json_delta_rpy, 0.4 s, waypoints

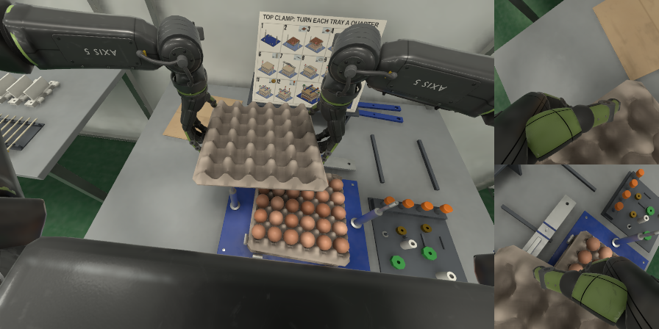R 424 -105 1022, 7 55 -83, -4 -83 -56, 23, tips 80 53 99, 24 90 126, 4 91 125, -12 90 122, -54 96 103. L 424 117 1021, 6 -59 -81, 3 -81 59, 22, tips 82 -54 97, 21 -91 126, 4 -91 125, -13 -90 122, -51 -85 107. Base. Camera 91 7 1412, 50 5 -86, 10 -99 0

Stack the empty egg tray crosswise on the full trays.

{"right": {"position": {"x": -0.7, "y": 0.3, "z": 0.2}, "thumb": {"thumb_x": 0.6, "thumb_y": -0.3, "thumb_z": -0.7}, "index": {"index_x": -4.1, "index_y": 0.7, "index_z": -2.3}, "middle": {"middle_x": -0.2, "middle_y": -0.8, "middle_z": 0.3}, "ring": {"ring_x": 0.2, "ring_y": -0.8, "ring_z": 0.2}, "little": {"little_x": -0.1, "little_y": 0.0, "little_z": 0.0}}, "left": {"position": {"x": -0.8, "y": -0.4, "z": 0.3}, "thumb": {"thumb_x": 1.5, "thumb_y": -0.7, "thumb_z": -0.8}, "index": {"index_x": 0.0, "index_y": 0.2, "index_z": 0.0}, "middle": {"middle_x": 0.0, "middle_y": 0.1, "middle_z": 0.0}, "ring": {"ring_x": 0.8, "ring_y": 0.6, "ring_z": -0.8}, "little": {"little_x": 0.6, "little_y": 0.5, "little_z": 0.4}}, "base": {"forward": -7.3, "left": -8.4, "turn_left": -0.2}}
